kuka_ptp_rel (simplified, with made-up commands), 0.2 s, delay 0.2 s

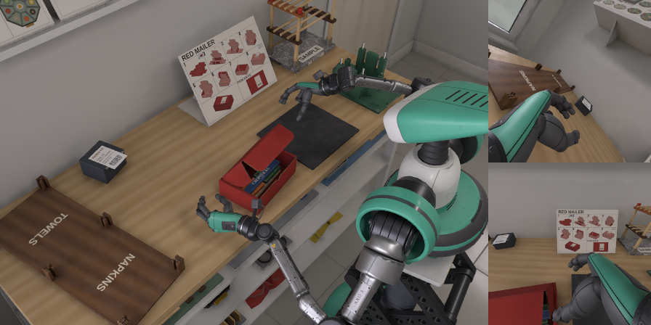R joints 58 59 -41 124 48 -77 92, 533 -166 240, 28 51 -82, 88 -47 1, 87, tips 15 -4 124, 24 98 125, 6 98 125, -10 40 66, -21 39 59. L joints 0 50 -10 122 -15 -37 147, 562 266 171, 80 -57 -17, -58 -82 0, 30, tips 15 -24 124, 24 -69 126, 6 -69 125, -10 -40 66, -21 -39 60. Torso joints 271. Base. Camera -58 1030 1330, 38 -59 -71, -84 -55 0

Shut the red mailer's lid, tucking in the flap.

R: PTP_REL {A1 6.74, A2 -5.90, A3 -5.74, A4 -5.39, A5 2.85, A6 -4.61, A7 -4.13}
R: GRIP(86.2)
L: PTP_REL {A1 0.06, A2 0.04, A3 -0.02, A4 0.08, A5 0.06, A6 -0.10, A7 -0.04}
L: GRIP(30.6)
